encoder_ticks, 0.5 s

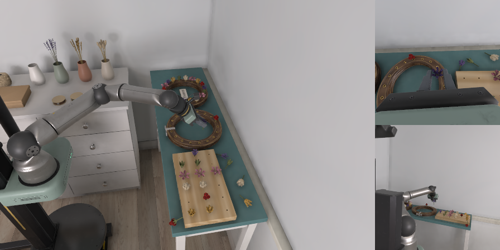R joints -46 84 -101 83 -65 -68 -45, 783 71 144, 70 5 -71, 8 -100 0, 27. Torso joints 448. Base. Camera 541 -793 928, 14 73 -67, 98 -17 2
1521,3000,900,2997,1314,1269,1532,27,448,0,0,2048

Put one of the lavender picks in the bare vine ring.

1644,3004,921,2651,1276,1355,1698,24,449,0,0,2048
